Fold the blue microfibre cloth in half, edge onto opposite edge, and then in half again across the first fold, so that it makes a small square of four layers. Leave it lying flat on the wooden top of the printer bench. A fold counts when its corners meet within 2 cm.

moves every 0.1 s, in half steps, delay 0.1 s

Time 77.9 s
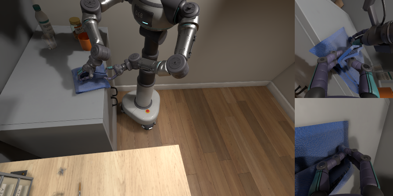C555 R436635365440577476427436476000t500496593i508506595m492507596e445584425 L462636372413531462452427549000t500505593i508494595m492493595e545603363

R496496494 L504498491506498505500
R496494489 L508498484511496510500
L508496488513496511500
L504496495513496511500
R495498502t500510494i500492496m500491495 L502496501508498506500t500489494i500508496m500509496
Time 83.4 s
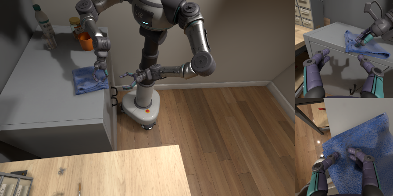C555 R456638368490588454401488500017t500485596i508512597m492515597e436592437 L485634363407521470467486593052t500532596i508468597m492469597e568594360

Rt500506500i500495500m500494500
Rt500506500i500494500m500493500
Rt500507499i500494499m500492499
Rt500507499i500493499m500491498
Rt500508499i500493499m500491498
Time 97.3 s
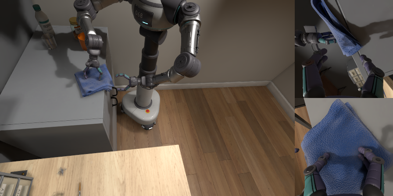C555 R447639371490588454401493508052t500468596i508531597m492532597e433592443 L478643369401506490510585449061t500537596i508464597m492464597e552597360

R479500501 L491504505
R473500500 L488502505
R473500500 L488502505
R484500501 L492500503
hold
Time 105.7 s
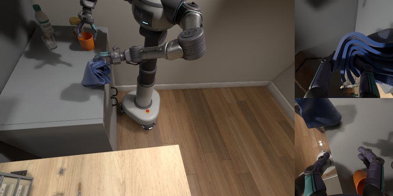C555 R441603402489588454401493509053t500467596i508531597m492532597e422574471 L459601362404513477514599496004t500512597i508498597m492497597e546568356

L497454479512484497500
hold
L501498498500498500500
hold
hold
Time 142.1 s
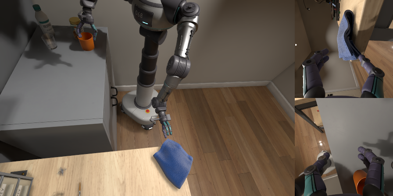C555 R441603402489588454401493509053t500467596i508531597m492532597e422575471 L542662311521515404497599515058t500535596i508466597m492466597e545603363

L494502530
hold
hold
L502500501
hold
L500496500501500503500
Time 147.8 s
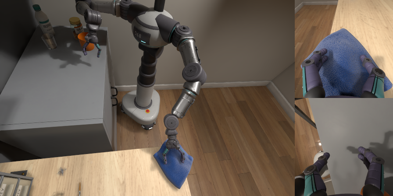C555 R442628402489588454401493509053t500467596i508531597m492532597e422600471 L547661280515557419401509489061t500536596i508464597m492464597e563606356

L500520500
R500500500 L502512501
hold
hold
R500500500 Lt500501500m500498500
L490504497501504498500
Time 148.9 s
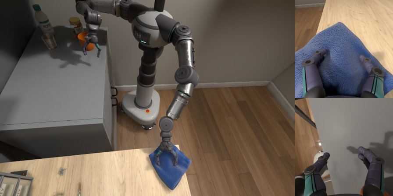C555 R441628402489588454401493509053t500467596i508531597m492532597e422600471 L538664278505557418401511501062t500534596i508464597m492458596e556610356

L453504497502526501500t500505500m500508502
L453504501500526500500m500509501
L452504508500526500500t500499500i500503500m500505501
L453504510502526501500t500493500i500507500m500508501
L454504513502528501500t500488499i500511500m500511501
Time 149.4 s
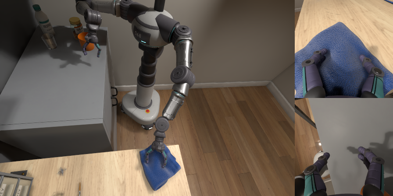C555 R441628402489588454401493509053t500467596i508531597m492532597e422600471 L524665279485557420404512526057t500532596i508467597m492460596e551611356

L454504513500528500500t500493500i500508500m500510501
L463504511499522502500t500499500i500504500m500509501
L479504506t500503500i500501500m500507501
L493504501502504501500
L497504501t500499500i500503500m500510501
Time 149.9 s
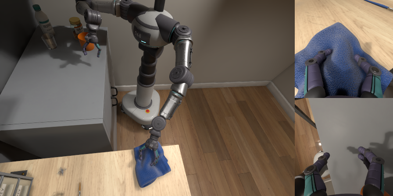C555 R442628402489588454401493509053t500467596i508531597m492532597e422600471 L517665281474557422409512540047t500525596i508473597m492462596e551612356

Lt500500501
Lt500501500i500502500m500509500
Li500502500
hold
L499502502i500501500m500507501
L499494502t500505501i500496500m500504501
L499484502t500512501i500489500m500498501
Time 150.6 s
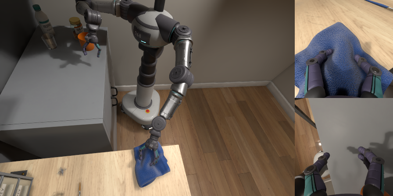C555 R441628402489588454401493509053t500467596i508531597m492532597e422600471 L517664281473557423409512540046t500526596i508474597m492464596e551611356

L501470503t500515500i500485500m500495501
L507460508t500513500i500488500m500495501
L523462522495506496500t500507499
L536468540491512491500m500499500
L550476558489516490500
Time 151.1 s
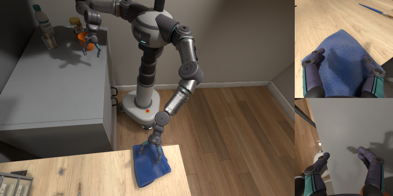C555 R441628402489588454401493509053t500467596i508531597m492532597e422600471 L521656286472556422411516544072t500542596i508459597m492458597e563602356

L558484568487520489500
L562488573486522488500
L556490567487520489500
L533496543492512494500
hold
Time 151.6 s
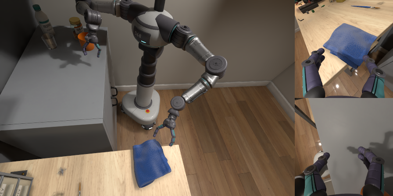C555 R442628402489588454401493509053t500467596i508531597m492532597e422600471 L535652302464551422421528554072t500542596i508459597m492459597e586601363

hold
hold
L505502507491508491500
L511506514483516485500
L512508517479518483500
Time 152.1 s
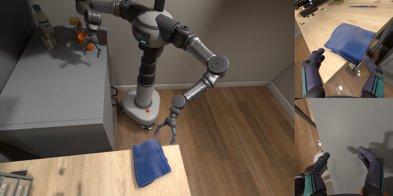C555 R441628402489588454401493509053t500467596i508531597m492532597e422600471 L536653303462548421425535557072t500542596i508459597m492459597e588601365

L510508516477520482500
L511508514478520481500
L513508515478520481500
L512508517477520482500
L512508517479520483500
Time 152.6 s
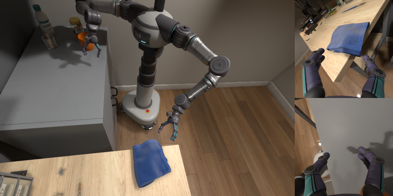C555 R441628402489588454401493509053t500467596i508531597m492532597e422600471 L539655308454538420446560559072t500542596i508459597m492459597e593604369

L513508515480518481500
L513508515478518481500
L510510512477518482500
L508512511476518481500
L505516509475516483500
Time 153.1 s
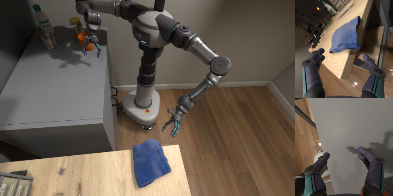C555 R441628402489588454401493509053t500467596i508531597m492532597e422600471 L542657311447531421466578553072t500542596i508459597m492459597e595605370

L504518506475516483500
L503520504475516483500
L503520504474514485500
L503520504472514484500
L505522504473514482500
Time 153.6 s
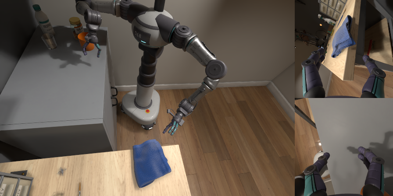C555 R441628402489588454401493509053t500467596i508531597m492532597e422600471 L543662313440520423486592536072t500542596i508459597m492459597e591607368

L503520504475514483500
L503520504474514485500e481524493
L503520504472514484500
L505520504476514486500
L502512501485508490500
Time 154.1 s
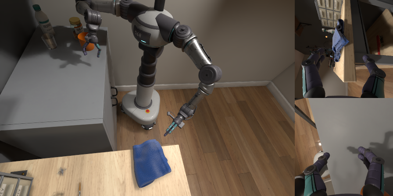C555 R441628402489588454401493509053t500467596i508531597m492532597e422599471 L543668314432511428504599512072t500542596i508459597m492459597e586612365

hold
hold
hold
L482498482499510502500t500497501i500503500m500503500
L463498462496518505500t500494501
L457500457496520505500t500485501i500509501m500509501
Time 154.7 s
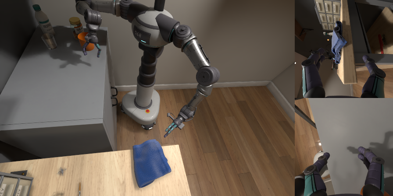C555 R442628402489588454401493509053t500467596i508531597m492532597e422599471 L541669311427509432506600506069t500541596i508460597m492460597e580616363

L460500463497518505500t500499500i500501500m500501500
L466496470498512504500t500496500i500505500m500505500
L470496474499506502500t500506499i500497499m500497499
L471498477499504502500t500505499
L474498481499504502500
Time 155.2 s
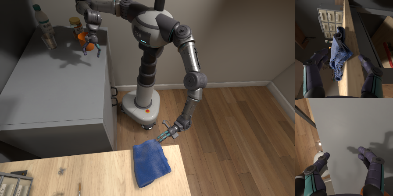C555 R441628402489588454401493509053t500467596i508531597m492532597e422599471 L531668302419505441504600503060t500536597i508464597m492464597e568623361

L486498488m500499500
L495500496
hold
hold
L500490500497500501500t500497500i500502500m500502500
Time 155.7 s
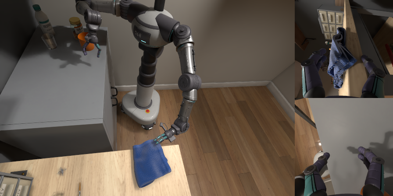C555 R441628402489588454401493509053t500467596i508531597m492532597e422599471 L528668300418504442503600503066t500539596i508462597m492462597e565625362

L498484499t500495500i500503500m500503500
L498488499t500487501i500510501m500509501
Lt500498500i500503500m500502500
L502498501t500499500i500504500m500504500
Li500504500m500504500
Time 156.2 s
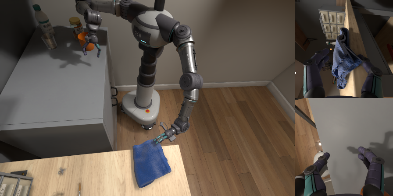C555 R441628402489588454401493509053t500467596i508531597m492532597e422599471 L528666300418503442503600502052t500531597i508468597m492467597e566623361

Lt500499500i500505500m500504500
Lt500497500i500505500m500504500
Lt500496500i500505500m500504500
Li500505500m500504500
Lt500497500i500505500m500505500
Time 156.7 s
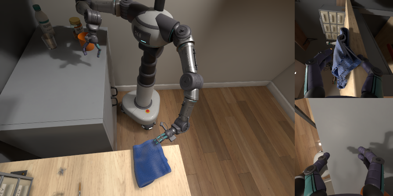C555 R441628402489588454401493509053t500467596i508531597m492532597e422599471 L528666300418503442503600502046t500530596i508474597m492472597e566623361

Lt500497500i500505500m500505500
Lt500495500i500505500m500505500
Lt500495500i500505500m500505500
Lt500495500i500505500m500506500
Lt500495500i500505500m500506500
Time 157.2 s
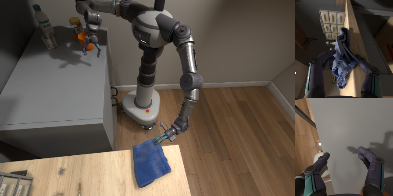C555 R441628402489588454401493509053t500467596i508531597m492532597e422599471 L528666300418503442503600502032t500524596i508482597m492480597e566623361

Lt500495500i500505500m500506500
Lt500494500i500505500m500506500
Lt500494500i500506500m500506500
Lt500494500i500506500m500506500
Lt500494500i500506500m500506500
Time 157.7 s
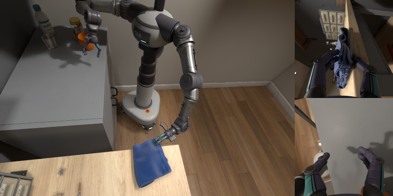C555 R441628402489588454401493509053t500467596i508531597m492532597e422599471 L528666300418503442503600502018t500517596i508488597m492487597e566623361

Lt500494499i500506499m500507499
Lt500494499i500507499m500507499
Lt500494499i500507499m500507499
Lt500497499i500507499m500508499
Lt500498499i500508499m500508499
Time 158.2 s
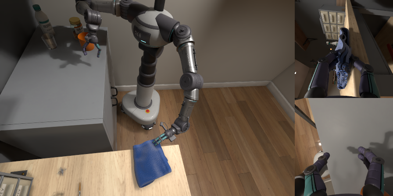C555 R441628402489588454401493509053t500467596i508531597m492532597e422599471 L528666300418503442503600502009t500513597i508492598m492492598e566623361

Lt500498499i500509498m500509498
Lt500495498m500507497
Lt500484494i500512494m500513494
Lt500475488i500518489m500519489
Lt500472484i500521486m500522486
hold
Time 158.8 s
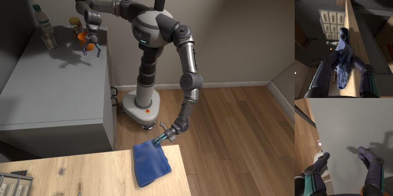C555 R441628402489588454401493509053t500467596i508531597m492532597e422599471 L528666300418503442503600502006t500513597i508496598m492496598e566623361

hold
L500500500
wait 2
L500482496505494498500
L497466492511490496500
L495458491512488497500
L494458490514486498500
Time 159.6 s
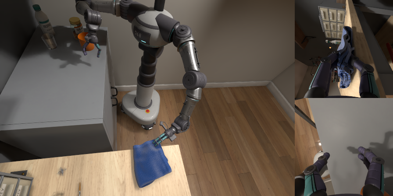C555 R441628402489588454401493509053t500467596i508531597m492532597e422599471 L528663299421506439504600506005t500512596i508496598m492497598e569617359

L492456489521480499500e540456504
L491452487524476501500e539458508
L491450487524474501500
L489452486526474502500
L487452485525474503500
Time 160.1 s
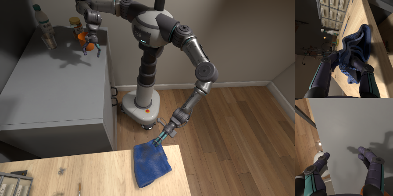C555 R441628402489588454401493509053t500467596i508531597m492532597e422599471 L526651295434519427501597525005t500512596i508496598m492497598e578605360

L487450485525474503500
L487452489526474506500
L489454495527476509500
L491454500528476511500
L489454504526476515500
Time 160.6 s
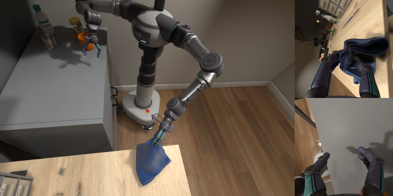C555 R441628402489588454401493509053t500467596i508531597m492532597e422599471 L522638292450535421488588546004t500512596i508497598m492497598e577593359

L488454505525476517500
L488456505527478518500
L488456505527478518500
L488456505527478518500
L488454505525478517500
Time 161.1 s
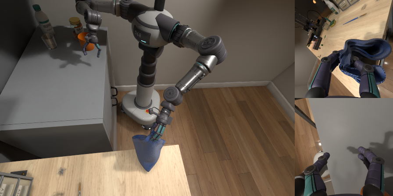C555 R441628402489588454401493509053t500467596i508531597m492532597e422599471 L519626294460548422465571561004t500512596i508497597m492497598e569576361

L488454505525478517500
L488458507527478518500
L488460505527478518500
L489460504523478520500
L488462503521478521500
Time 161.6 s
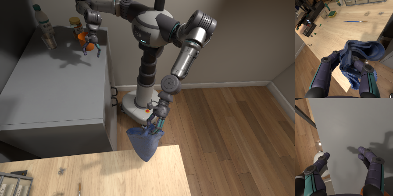C555 R442628402489588454401493509053t500467596i508531597m492532597e422599471 L516615295467561428443548567004t500512596i508497597m492497598e549560370

L489476499518476522500
L490490497517476524500
L491498496516476526500
L492500494515476525500
L492500494515476525500
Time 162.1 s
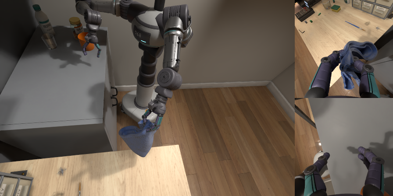C555 R441628402489588454401493509053t500467596i508531597m492532597e422599471 L513609295468566432422522558004t500512596i508497597m492497598e532561376

L492500494515476525500
L494500495514476527500
L491498496514476527500
L492498494515476525500
L490500493515478525500
